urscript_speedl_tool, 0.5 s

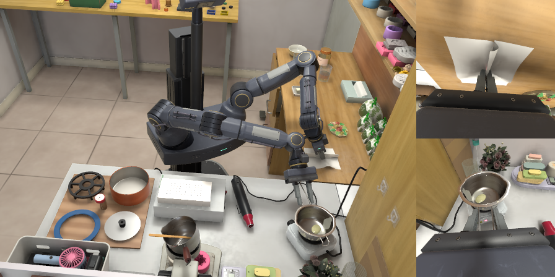R 388 1040 887, 15 57 -81, -98 0 -18, 33. L 560 1145 1247, 46 89 0, 1 0 100, 2. Base. Camera 1165, 2 65 76, 100 -3 0

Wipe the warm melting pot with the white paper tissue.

speedl(in_tool([0.000, 0.000, 0.000, 0.00, 0.00, 0.00]), a=5) # right
rq_move(208) # right
speedl(in_tool([-0.050, 0.002, -0.112, -0.01, 0.03, -0.03]), a=5) # left
rq_move(243) # left
set_base([0.000, 0.000, 0.000])
